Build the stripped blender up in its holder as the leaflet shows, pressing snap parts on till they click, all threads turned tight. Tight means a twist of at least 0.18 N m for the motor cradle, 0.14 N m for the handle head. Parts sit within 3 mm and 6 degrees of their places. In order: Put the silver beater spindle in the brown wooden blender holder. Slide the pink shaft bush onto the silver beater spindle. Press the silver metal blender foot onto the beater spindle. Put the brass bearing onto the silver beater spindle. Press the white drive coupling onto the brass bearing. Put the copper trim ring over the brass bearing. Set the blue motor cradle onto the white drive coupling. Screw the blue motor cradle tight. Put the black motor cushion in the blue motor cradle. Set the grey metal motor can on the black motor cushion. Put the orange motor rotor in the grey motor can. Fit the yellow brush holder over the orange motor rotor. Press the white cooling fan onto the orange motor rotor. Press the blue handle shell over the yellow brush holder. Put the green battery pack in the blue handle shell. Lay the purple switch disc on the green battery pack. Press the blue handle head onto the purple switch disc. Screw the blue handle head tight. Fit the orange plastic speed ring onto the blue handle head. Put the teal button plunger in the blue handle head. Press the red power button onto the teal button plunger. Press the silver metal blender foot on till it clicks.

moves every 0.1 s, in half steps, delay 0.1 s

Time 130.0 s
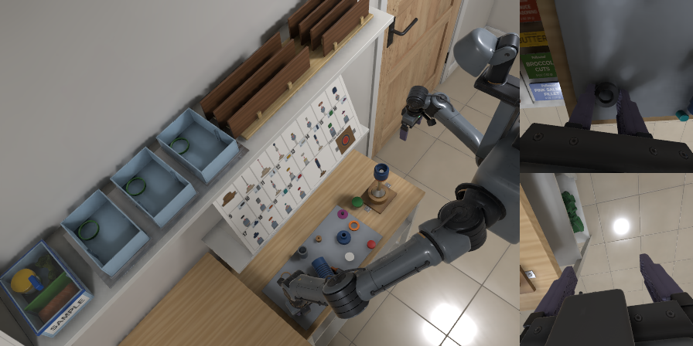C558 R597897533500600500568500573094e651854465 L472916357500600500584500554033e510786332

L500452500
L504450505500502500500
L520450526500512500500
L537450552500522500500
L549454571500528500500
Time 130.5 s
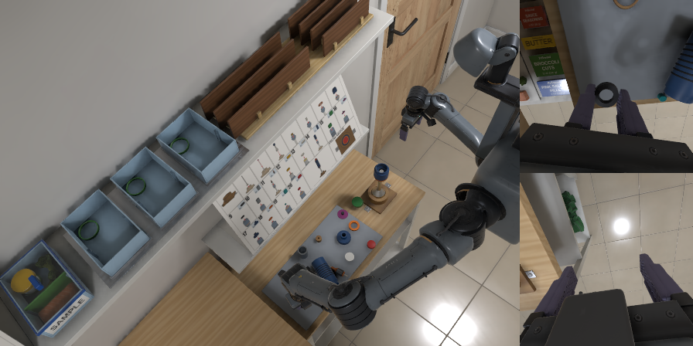C558 R597897533500600500568500573094e651854465 L475904361499600501587500549033e512780325

L555458579497530499500
L557458580499532498500
L558458582500534500500e487490521
L557458580500534500500e482486529
L558458582499532498500
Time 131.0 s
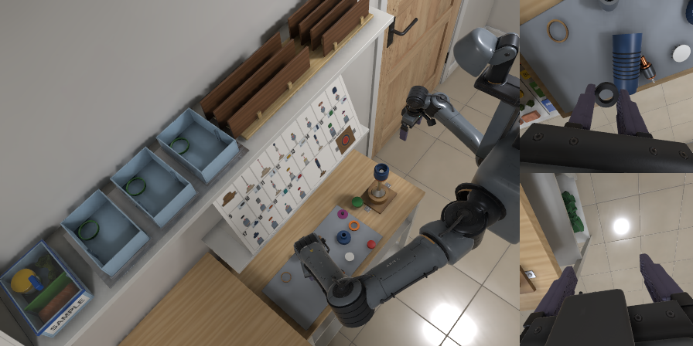C558 R597897533500600500568500573094e651853465 L492891384499600500599501517033e510776328

L558458582499532498500
L560458581500534500500
L558458582500534500500
L557458580499532498500
L558458582499532498500
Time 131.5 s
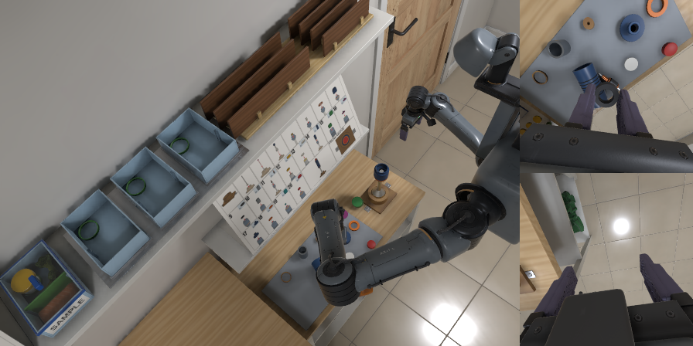C558 R597897533500600500568500573094e651854465 L506880405499600500599501488033e505775339

L558458582500532500500
L557458580500534500500e482480586
L557458580500534500500e485476593
L558458582500532500500e493478596
L560458581499532498500e500478600
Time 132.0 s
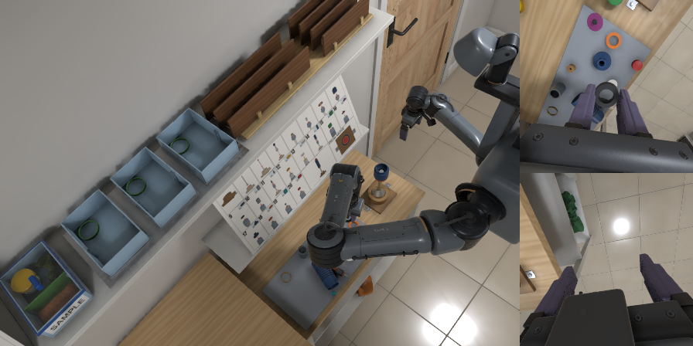C558 R597897533500600500568500573094e652853465 L522868427499600500591501458033e500770361

Re500500500 L561460583499534498500e506458604
L558464582500534500500e517456608
L558472586500534500500e522470604
L562484587500532500500e527484601
L565490588502532499500e539474603
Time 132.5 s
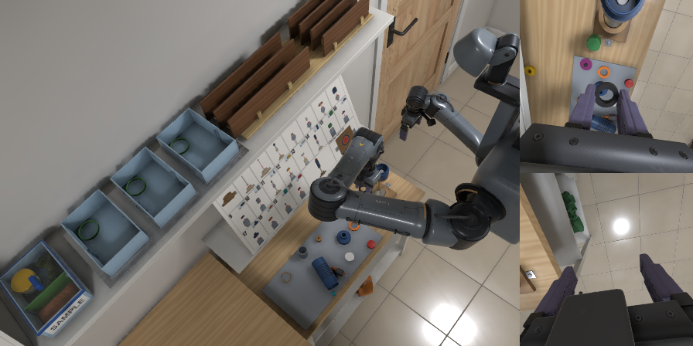C558 R597897533500600500568500573094e651854465 L539859450500600500573500431033e503762390

L562496585502532499500e548472599
L548498569500526500500
L535498548500518500500
L519500525502510499500
hold
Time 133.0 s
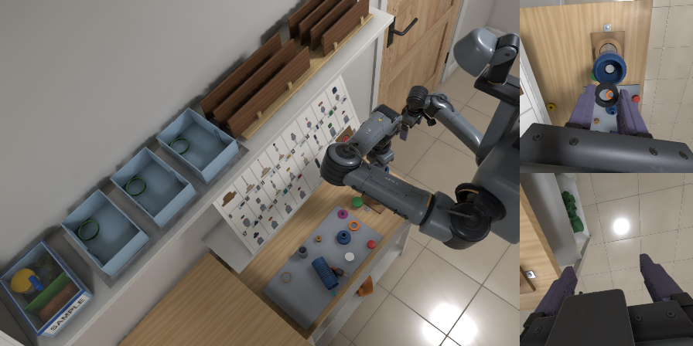C558 R597897533500600500568500573094e652854465 L552858468499600500554500416033e514757414

hold
hold
L516506508497500499500
L530514515
L525520513
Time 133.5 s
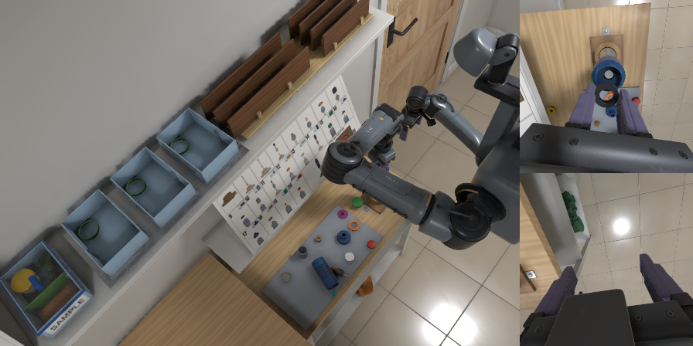C558 R597897533500600500568500573094e651854465 L555859470500600500554499416033e515758415

L509524505
L500522500
L500514500
L500508500
hold
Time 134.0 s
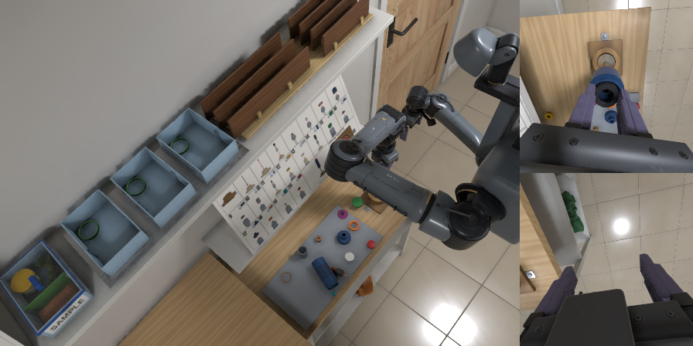C558 R597897533500600500568500573094e651854465 L557864471500600500554500416033e517762419

L500500500
hold
hold
hold
L500500500500500500519
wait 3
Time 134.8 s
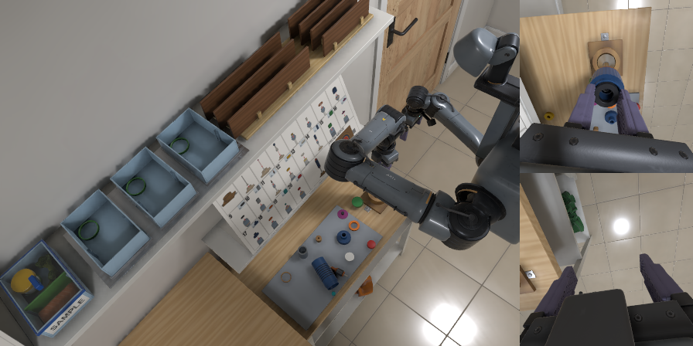C558 R597897533500600500568500573094e652854465 L557864471500600500554500416041e517762419

hold
hold
L494498496
L483496490
L467496479500500500508
L455498469502498499500
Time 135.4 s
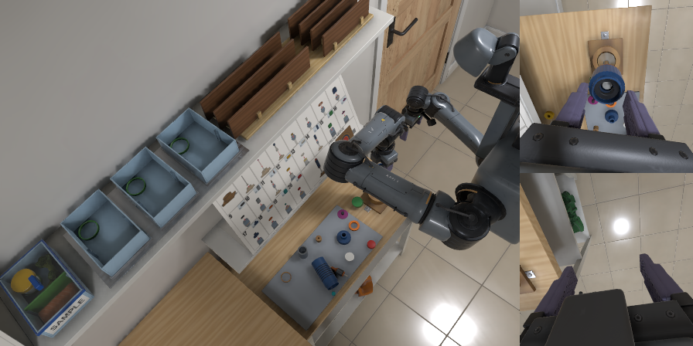C558 R597897533500600500568500573094e652854465 L555864470500600500554500416052e516762418

L444506459506492498500
L436518451512484493500
L432530442518476490500
L433534439520474490500
L434536441520474490500
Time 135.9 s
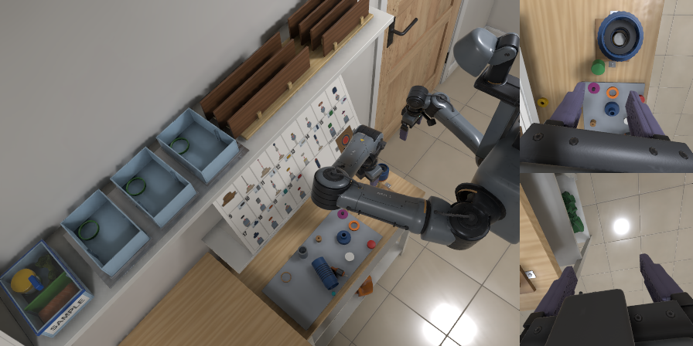C558 R597897533500600500568500573094e651854465 L540867458504600508563504423060e504764395

L434536441520472490500e482524369
L432536442520472490500
L432534442520474490500
L431536440520474490500
L432534442520474492500
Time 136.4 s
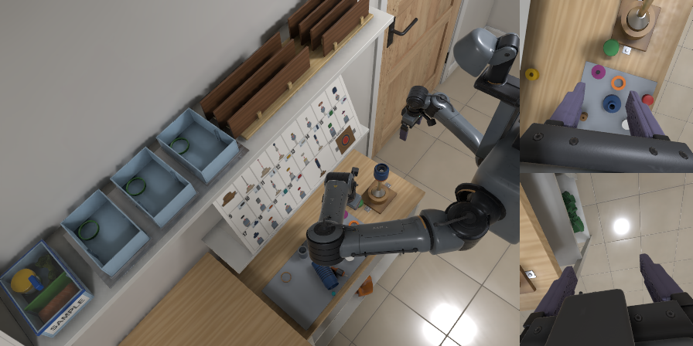C558 R597897533500600500568500573094e651854465 L521877442509595528582509443060e500772360

L432534442520472492500
L432534442521472489500
L430534441521472489500
L430532441520474490500
L432532442520474492500
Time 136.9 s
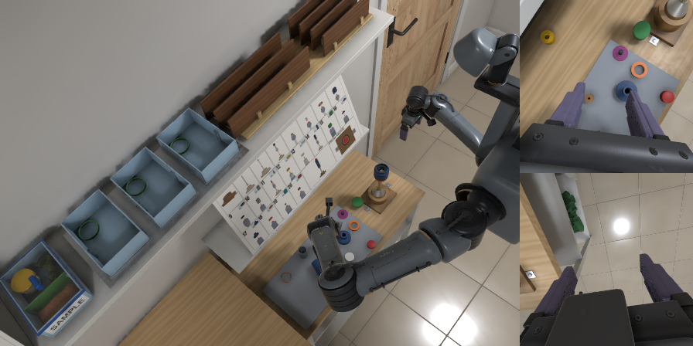C558 R597897533500600500568500573094e651854465 L500887424508586550595509471060e509779331

L432534442520472492500
L429534439520472490500
L430532441521474489500
L437528448518476492500
L453522459513482495500
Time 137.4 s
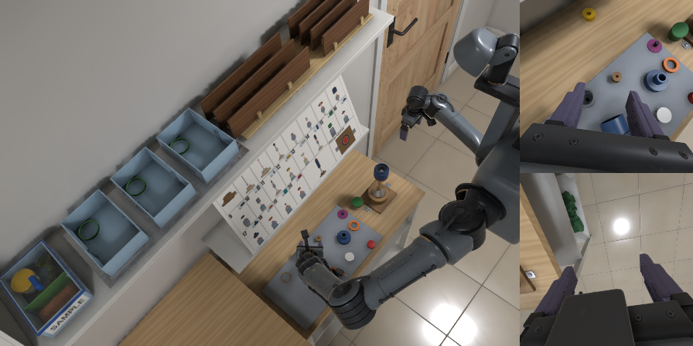C558 R597897533500600500568500573094e651854465 L483895409502576565600503494060e512783326

L470514476509488496500
hold
hold
hold
L500500500
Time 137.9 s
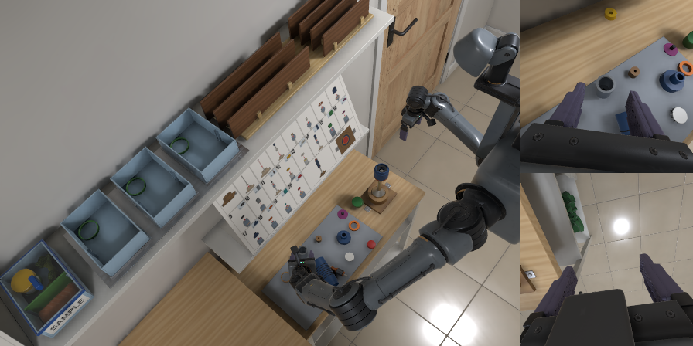C558 R597897533500600500568500573094e651854465 L476899403497571570600500504060e513786326

L500506504
L500518515
L499534529
L498548538
L498546538
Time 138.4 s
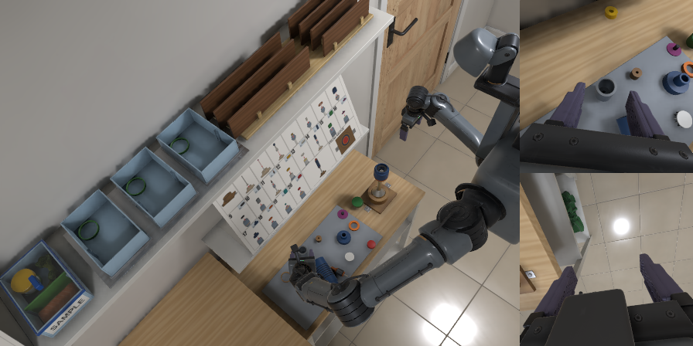C558 R597897533500600500568500573094e651854465 L476903406497571570600500504060e511789330

L500534530
L499524518
L500516511
L500510506
L500504504
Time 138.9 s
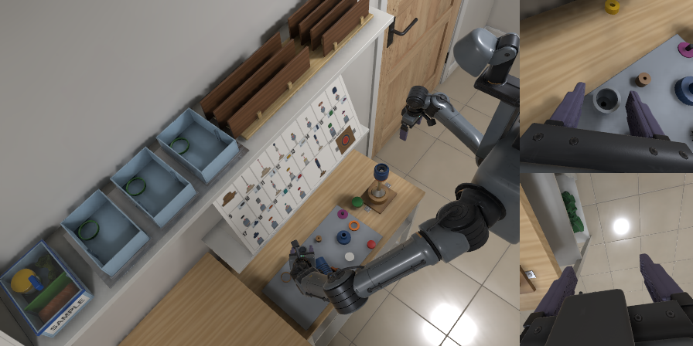C558 R597897533500600500568500573094e651854465 L476912413497571570600500504060e510797338

hold
hold
L500500500500500500460
L500500500500500500460
L500500500500500500460
hold
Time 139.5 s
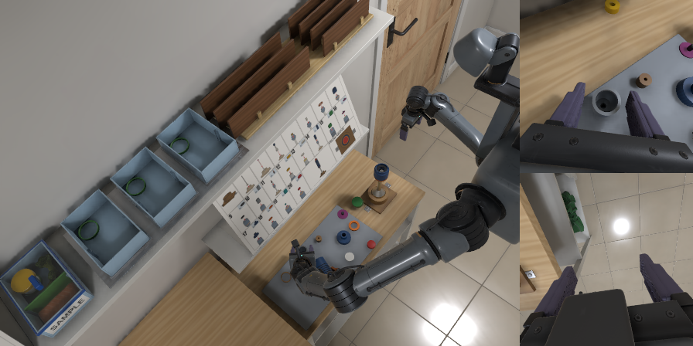C558 R597897533500600500568500573094e651854465 L475912414497571570600500504053e510797339

L500500500500500500460
L500500500500500500490
L500500500500500500490
L500500500500500500490
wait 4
L500488500
L503474501
L513458510500504500500
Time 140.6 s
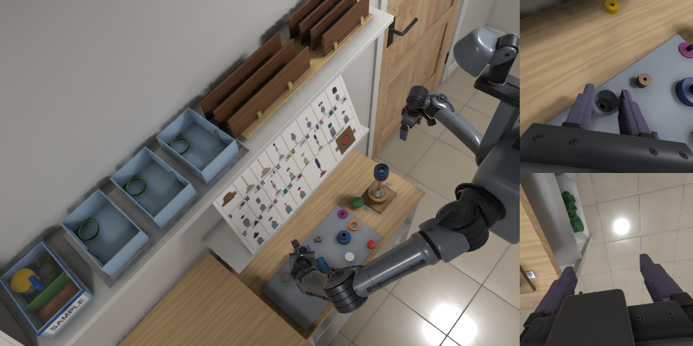C558 R597897533500600500568500573094e651854465 L476911414497571570600500504037e510797338

L530446520502510499500
L551440533502518499500
L565442542500522500500
L569442547500522500500
L569442547500524500500e495468498
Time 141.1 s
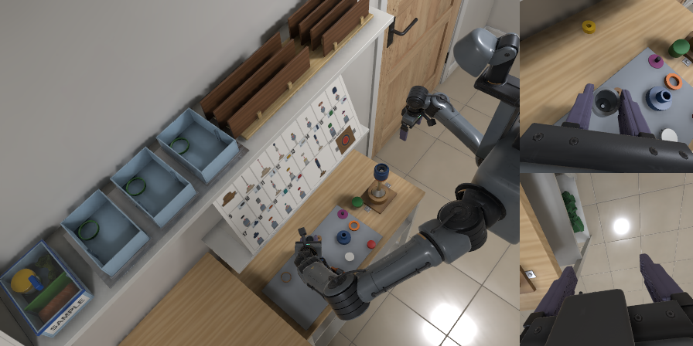C558 R597897533500600500568500573094e651854465 L488896422507571570600500490037e510786332

L569442545500524500500
L569442547502522499500
L571444544499522498500
L569442545499524498500
L567440546500524500500
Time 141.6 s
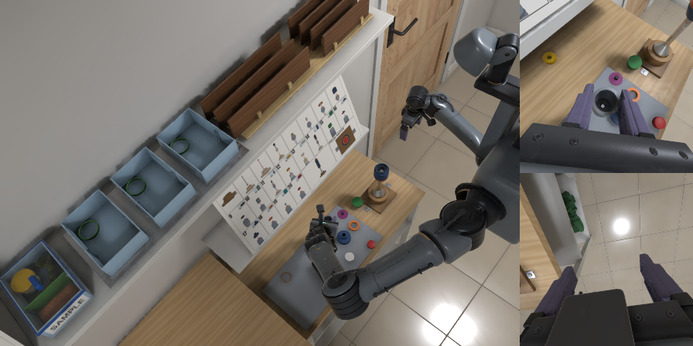C558 R597897533500600500568500573094e652853465 L505882433520571568596500471037e509781332

L569442545502524499500
L571442544502524499500
L571444544500522500500
L569442545500522500500
L568442543500522500500e482478544
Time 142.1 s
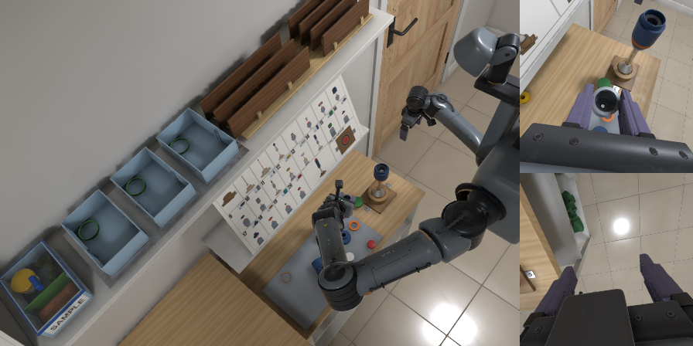C558 R597897533500600500568500573094e652853465 L526864446536571561586500449037e505777339

L568442543500524500500
L565446542499522498500
L553454534499518498500
L538468523500512500500
L521482513502506499500
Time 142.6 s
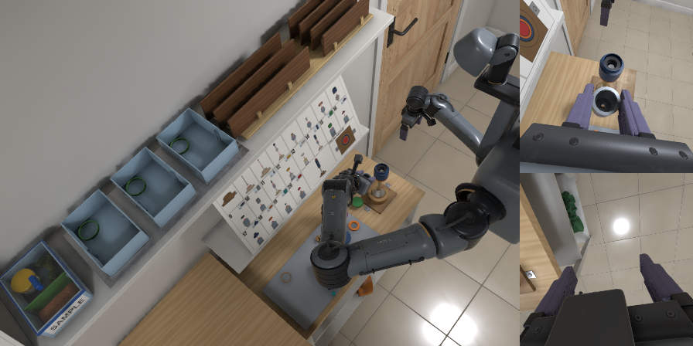C558 R597897533500600500568500573094e652853465 L543850457547571553575500434037e501771351

hold
hold
hold
hold
L510500509
L522500521
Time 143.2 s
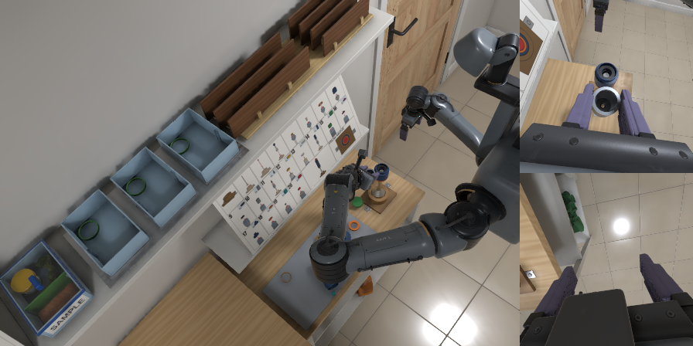C558 R597897533500600500568500573094e652853465 L545849458548570552574500432037e501772352

L534502535
L541504546499500503500
L544504549e495500565
L543504545
L530514531
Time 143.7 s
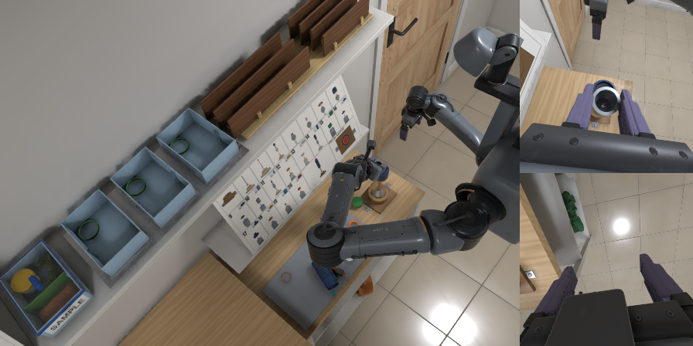C558 R597897533500600500568500573094e652853465 L554850468547571552574500432037e500773365

L518526516
L507526506
L501520502
L498514501
L499512498
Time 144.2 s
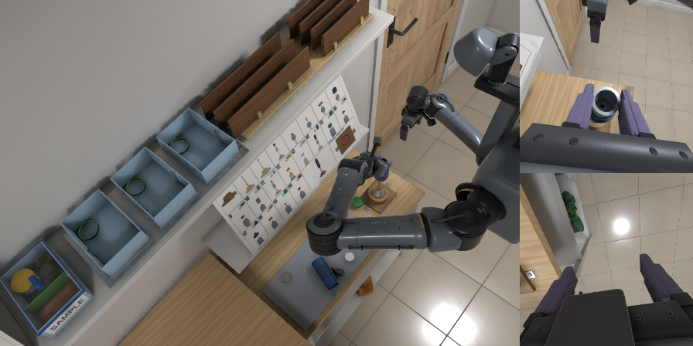C558 R597897533500600500568500573094e652853465 L559856473547571552574500432037e500776372

hold
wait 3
L500502500500500500515
hold
hold
hold
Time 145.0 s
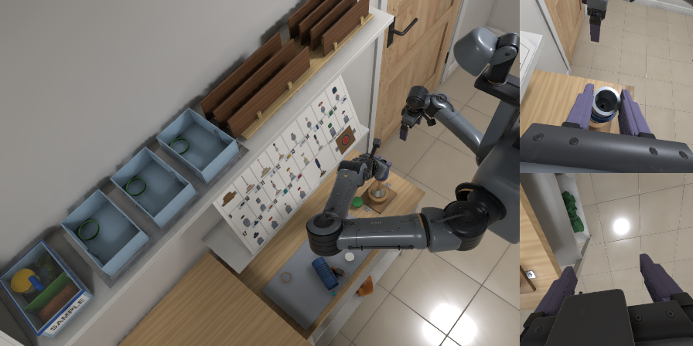C558 R597897533500600500568500573094e652853465 L559857473548571552574500432037e500777372

hold
hold
L500492500
L500478500
L496470495498496494527
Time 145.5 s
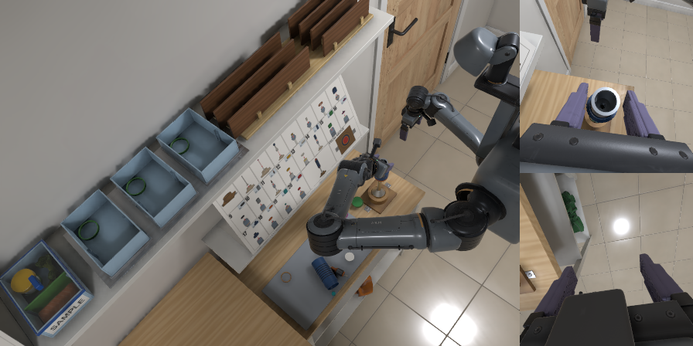C558 R597897533500600500568500573094e652853465 L559856473547571552574500432052e500777372

L492470486496490486500
L487482479495484478500
L485498476493480473500
L485510474493478473500
L485514474493478473500
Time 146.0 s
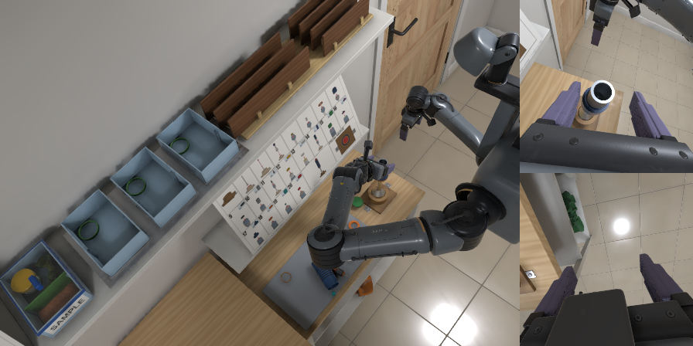C558 R597897533500600500568500573094e652853465 L556852468552565555581484443078e500777363

L484514472492478471500
L483514475495478472500
L483514475495478472500
L483514475493478473500
L482514473493478473500
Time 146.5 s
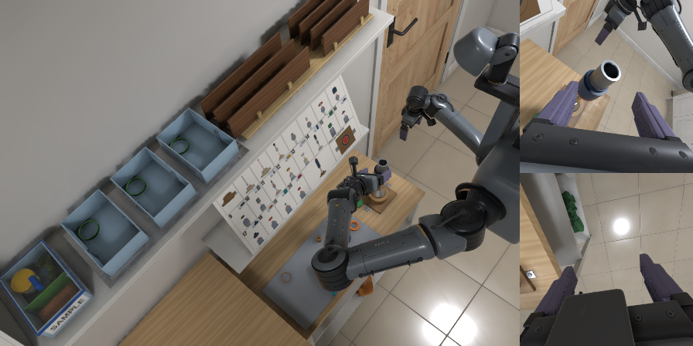C558 R597897533500600500568500573094e652853465 L551855460556554563583458463079e503783350

L482514473495478472500
L482514473495478472500
L481514475492478471500
L481512475492478471500e511504474
L481512475493478473500
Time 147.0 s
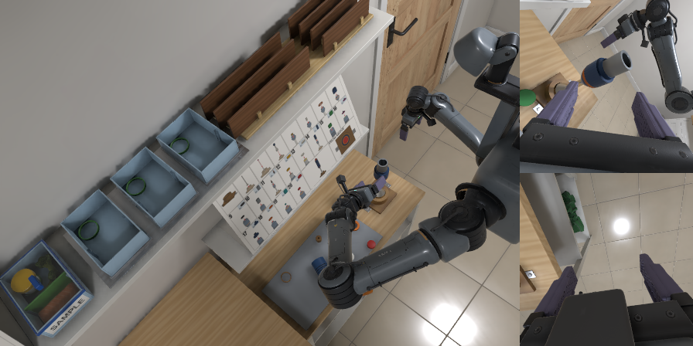C558 R597897533500600500568500573094e652853465 L546859453554542572572433485079e507786338

L480514474493478473500
L482516473495478472500
L482514473495478472500
L480514474493478473500
L478514474493478473500
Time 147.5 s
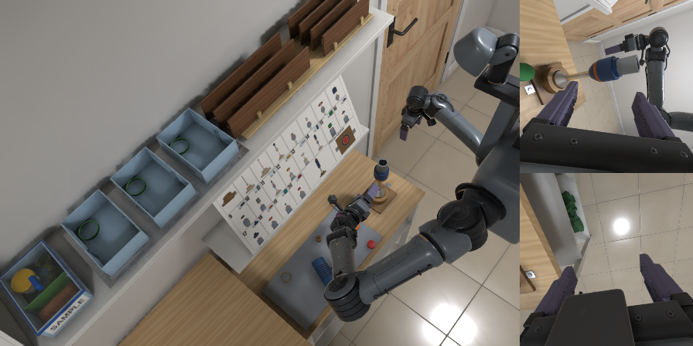C558 R597897533500600500568500573094e652853465 L541863446549534580555417502079e510787332

L480516474493478473500
L480516474493478473500
L480514474495478472500
L480514474495478472500
L480516474493478473500
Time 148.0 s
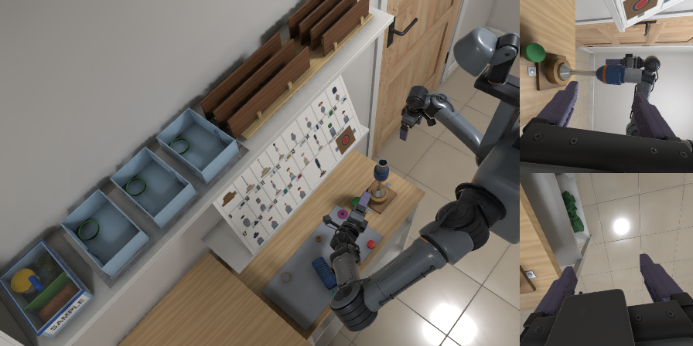C558 R597897533500600500568500573094e652853465 L535867439540528588529406517079e514789326

L480516474493478473500
L478516474493478473500
L478516474493478473500
L478516474493476473500
L479516472495476472500
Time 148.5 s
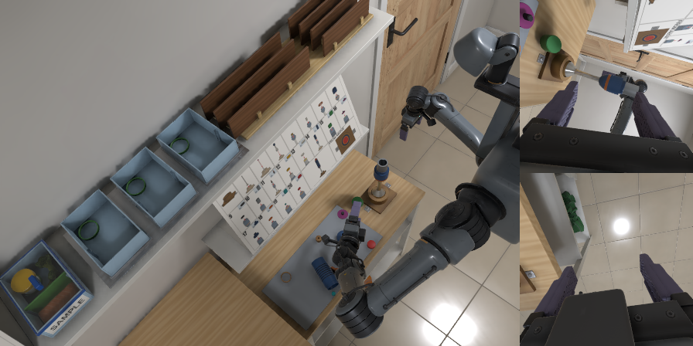C558 R597897533500600500568500573094e652853465 L529871431527525593499404527079e516790322

L479516472495478472500
L479516472493478473500
L478516472492478471500
L479518472492478471500
L479518472493478473500
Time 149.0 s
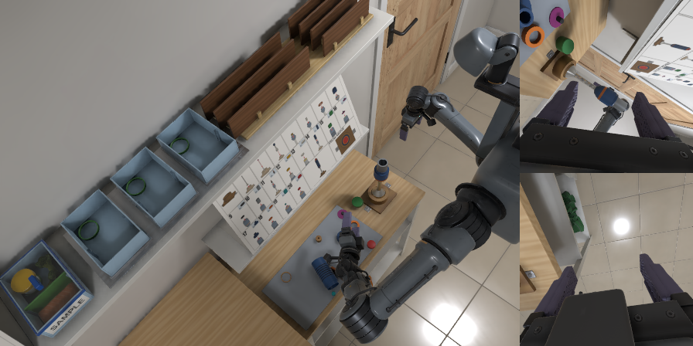C558 R597897533500600500568500573094e652853465 L524876424514526596467410529079e519790319

L479518472493478473500
L478518472493478473500
L479518472495478472500
L479518472493478473500
L479518472493478473500
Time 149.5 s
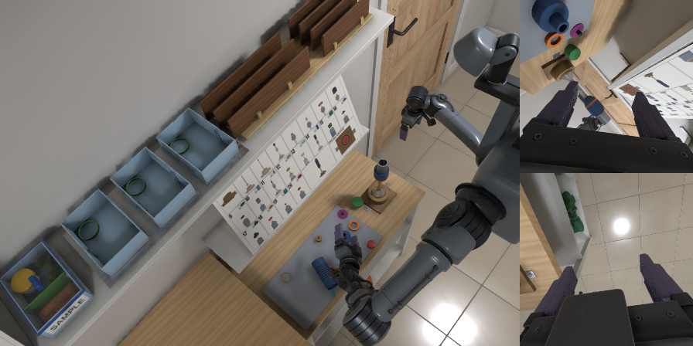C558 R597897533500600500568500573094e652853465 L518881416501530595438425524079e521791317

L479518472493478473500
L479518472493478473500
L479518472493478473500
L479518470493478473500
L479518470493478473500
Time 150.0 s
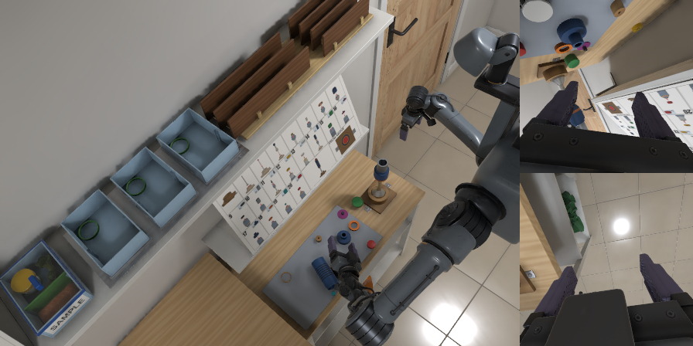C558 R597897533500600500568500573094e652853465 L511886407489538592415448512079e522789314

L481520471493478473500
L481520471493478473500
L481518471493478473500
L481518469493478473500
L481520469493478473500
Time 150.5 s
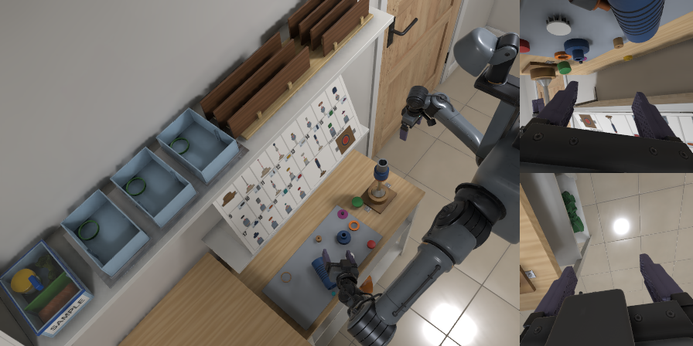C558 R597897533500600500568500573094e652853465 L507891400483547586405470497079e523787313

L481520469493478473500
L483520470492478471500
L482520468492478471500
L481518469493478473500
L481518471493478473500
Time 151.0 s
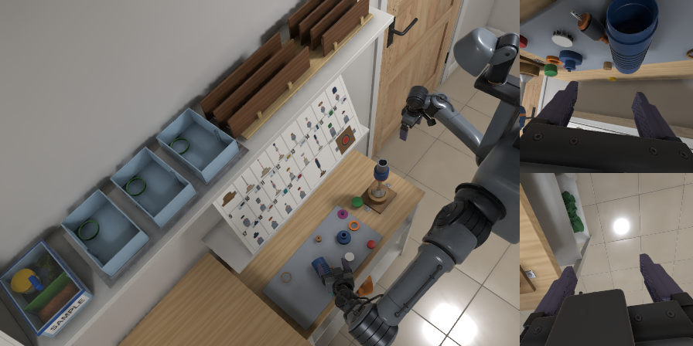C558 R597897533500600500568500573094e652853465 L502896391479558579403496477079e523785312

L483520470493478473500
L482520468493478473500
L486516471494480474500
L489512479494486481500
L493508488497492488500
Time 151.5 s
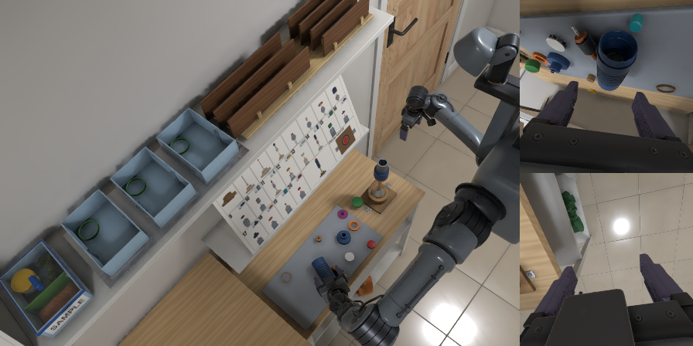C558 R597897533500600500568500573094e652853465 L497901383480568571411518458079e524783311

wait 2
L500500500
hold
L498506505500498500500
L498518516
L495532528
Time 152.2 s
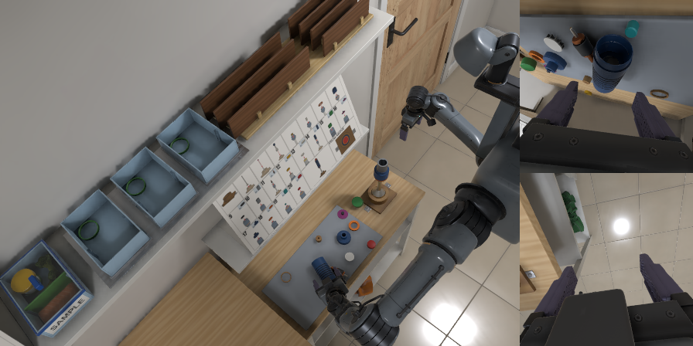C558 R597897533500600500568500573094e652853465 L496903383481569570413521455079e523785312

L492546538497500499500e483546533
L491546536e479540539
L491534530e488532529
L494522518e494524518
L499516509
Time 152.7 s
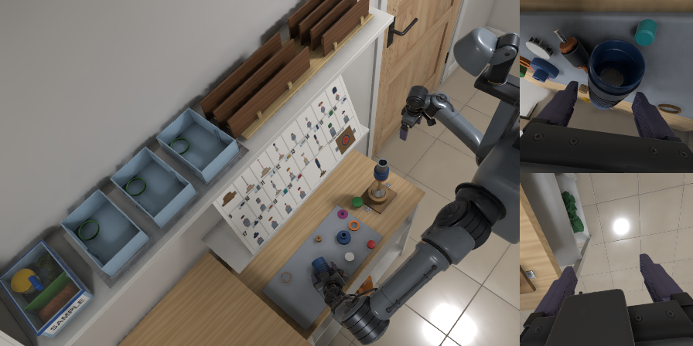C558 R597897533500600500568500573094e652853465 L494913392481570569413521455079e520794320

L497510508
L498504505
hold
L499498498500500500460
L500500500500500500460
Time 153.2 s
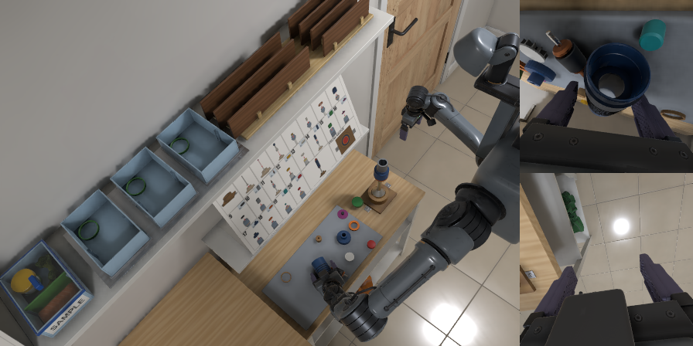C558 R597897533500600500568500573094e652853465 L494915393481570569413521455079e519796321

L500500500500500500460
hold
L500500500500500500460
L500500500500500500460
L500500500500500500490
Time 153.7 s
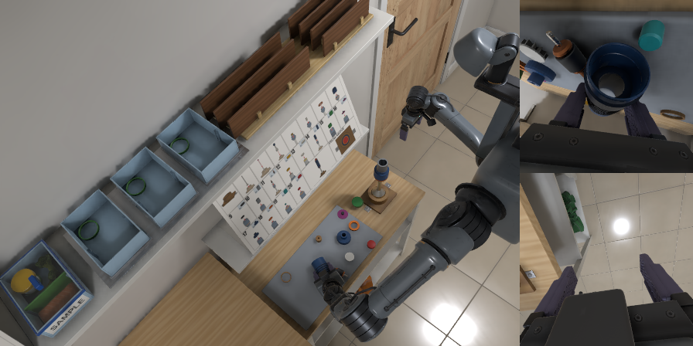C558 R597897533500600500568500573094e652853465 L494915393481570569413521455054e519796321

L500500500500500500490
L500500500500500500490
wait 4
L500488500
L500476500499500503500
L497468497492508506500
L495468493482516510500
L494474492477522512500
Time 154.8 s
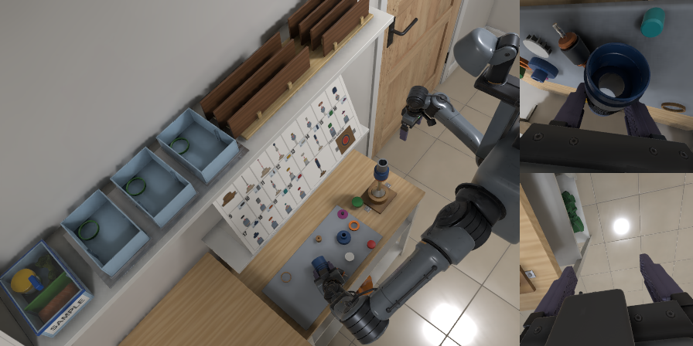C558 R597897533500600500568500573094e652853465 L494911392481571568412518457054e520791318

L494482492477524512500
L494486492477524512500
L494488490475522513500
L494490490475522513500
L492490490475522513500
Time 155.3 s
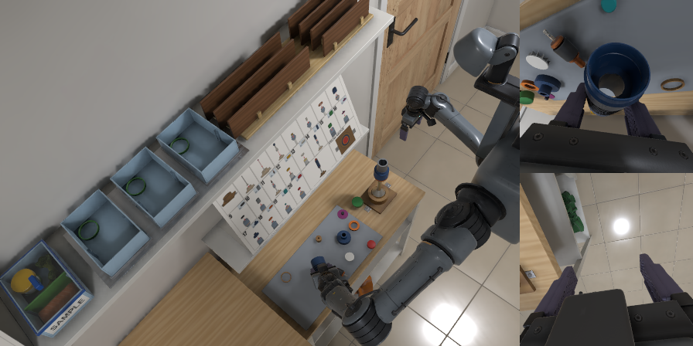C558 R597897533500600500568500573094e652853465 L492906390485583554403499475054e520784315

L492488492475524513500
L492488490475524513500
L492490490475522513500
L492490490475522513500
L492492490478522514500
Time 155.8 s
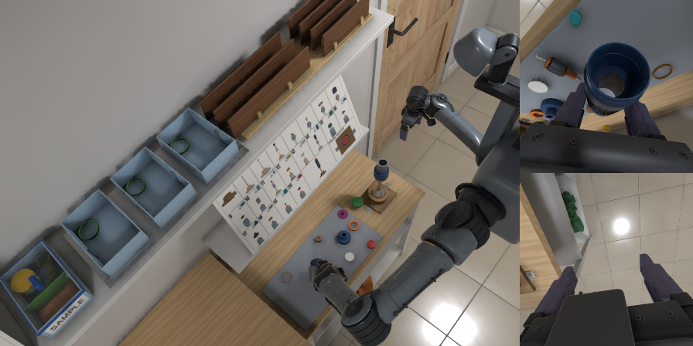C558 R597897533500600500568500573094e652853465 L490903387484592536401483499054e519782316

L490492491478522514500
L490492491475522513500
L490494491475524513500
L492496490475524513500
L491496489475522513500
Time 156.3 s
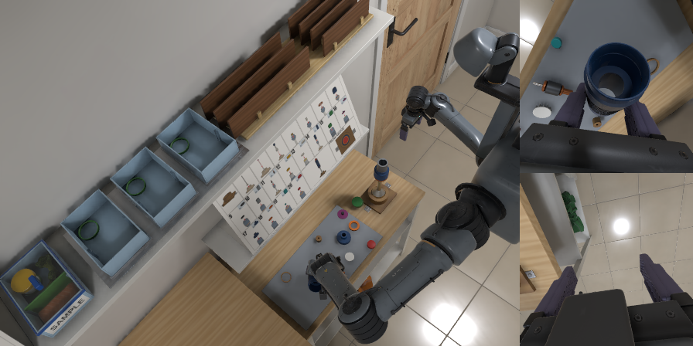C558 R597897533500600500568500573094e652853465 L487901384477596517408473528054e517783319

L489498489476522515500
L488498492476522515500
L490500491475522513500
L487500490475522513500
L487502490475522513500
